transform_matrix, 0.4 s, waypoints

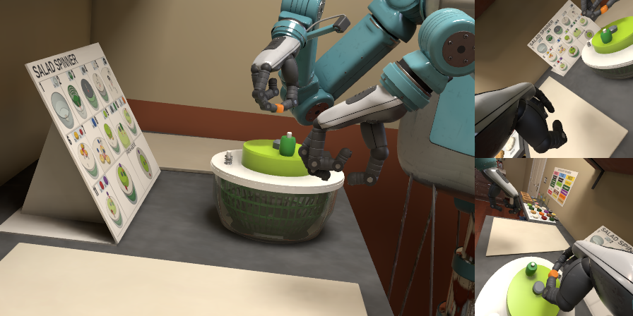R 416 -219 204, 0 29 -96, 100 0 0, 5, tips 18 33 106, 18 60 108, 7 45 63. L 571 47 175, 0 0 -100, -57 82 0, 10, tips 18 -29 107, 18 -65 108, 7 -44 74. Base. Camera 1218 541 402, -67 -70 -25, -74 66 11
right matrix: 0.004 1.000 0.002 0.416 0.957 -0.004 0.289 -0.219 0.289 0.001 -0.957 0.204; gripper: 0.005; thumb: 0.018 0.033 0.106; index: 0.018 0.060 0.108; middle: 0.007 0.045 0.063
left matrix: -0.821 -0.570 0.002 0.571 -0.570 0.821 0.000 0.047 -0.002 -0.002 -1.000 0.175; gripper: 0.010; thumb: 0.018 -0.029 0.107; index: 0.018 -0.065 0.108; middle: 0.007 -0.044 0.074
base: 0.000 0.000 0.000

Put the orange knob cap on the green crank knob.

right matrix: -0.111 0.993 -0.029 0.434 0.951 0.114 0.287 -0.172 0.289 0.005 -0.957 0.193; gripper: 0.000; thumb: 0.018 0.037 0.104; index: 0.019 0.054 0.105; middle: 0.007 0.044 0.063
left matrix: -0.822 -0.570 0.003 0.572 -0.570 0.822 -0.001 0.047 -0.002 -0.002 -1.000 0.176; thumb: 0.018 -0.030 0.107
base: 0.000 0.000 0.001
